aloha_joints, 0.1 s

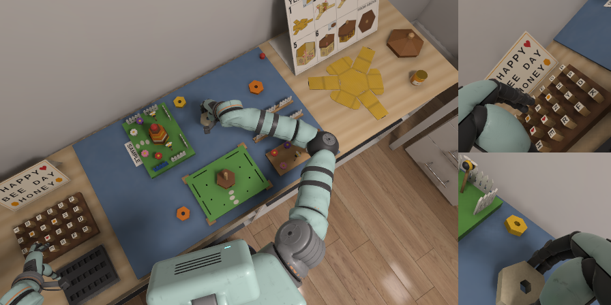R joints 61 67 -42 103 78 -79 79, 609 -257 73, 2 17 -99, 100 -10 0, 47, tips 13 7 105, 20 67 105, 5 67 105. L joints 45 131 -35 137 100 -44 62, 418 353 172, 0 0 -100, -100 0 0, 81, tips 13 10 103, 18 -89 104, 3 -89 105. Torso joints 164. Base. Camera 161 -66 1098, 27 -17 -95, -53 -85 0
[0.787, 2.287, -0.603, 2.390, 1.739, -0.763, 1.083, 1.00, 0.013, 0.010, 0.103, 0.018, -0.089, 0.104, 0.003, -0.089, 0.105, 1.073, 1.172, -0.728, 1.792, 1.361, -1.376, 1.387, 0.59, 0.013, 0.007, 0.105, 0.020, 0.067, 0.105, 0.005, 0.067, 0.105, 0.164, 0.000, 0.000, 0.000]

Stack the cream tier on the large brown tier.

[0.785, 2.286, -0.602, 2.389, 1.738, -0.764, 1.084, 1.00, 0.013, 0.010, 0.103, 0.018, -0.089, 0.104, 0.003, -0.089, 0.105, 1.044, 1.247, -0.689, 1.882, 1.478, -1.331, 1.235, 0.40, 0.013, 0.021, 0.103, 0.019, 0.060, 0.104, 0.005, 0.060, 0.103, 0.164, 0.000, 0.000, 0.000]
